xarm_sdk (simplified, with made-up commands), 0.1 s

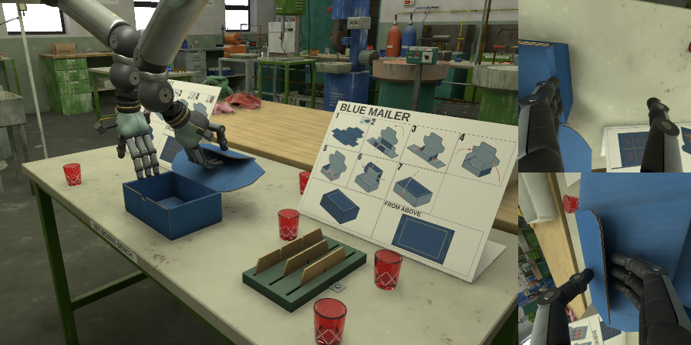R 600 -20 912, 68 -2 -73, -73 2 -68, 25, tips 0 -25 143, 23 18 145, 0 18 145, -23 18 145. L 461 168 880, 5 12 -99, 1 99 12, 126, tips 0 75 145, 23 -73 147, 0 -74 146, -23 -73 147. Base. Camera -22 -822 1220, 65 68 -33, 72 -69 -1
right.set_servo_cartesian([599.7, -19.6, 912.0, -136.9, -0.2, -91.3])
right.set_gripper_position(169)
right.move_thumb(0.0, -25.0, 143.1)
right.move_index(23.0, 18.3, 145.0)
right.move_middle(0.0, 17.7, 144.9)
right.move_ring(-23.0, 18.4, 145.0)
left.set_servo_cartesian([461.3, 168.0, 880.1, 172.8, 2.5, 179.4])
left.set_gripper_position(850)
left.move_thumb(0.0, 75.4, 144.9)
left.move_index(23.0, -73.2, 146.8)
left.move_middle(0.0, -73.8, 146.4)
left.move_ring(-23.0, -73.4, 146.8)
base.move(0.0, 0.0, 0.0)

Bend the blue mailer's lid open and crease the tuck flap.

right.set_servo_cartesian([601.4, -19.3, 911.4, -136.9, -0.2, -91.4])
right.set_gripper_position(254)
right.move_thumb(0.0, -29.2, 145.5)
right.move_index(23.0, 25.7, 146.5)
right.move_middle(0.0, 25.2, 146.4)
right.move_ring(-23.0, 25.9, 146.5)
left.set_servo_cartesian([462.4, 168.7, 878.3, 172.3, 2.6, 179.5])
left.move_thumb(0.0, 75.3, 144.9)
left.move_index(23.0, -71.3, 147.7)
left.move_middle(0.0, -75.4, 146.3)
left.move_ring(-23.0, -72.4, 146.9)
base.move(0.0, -0.2, 0.0)
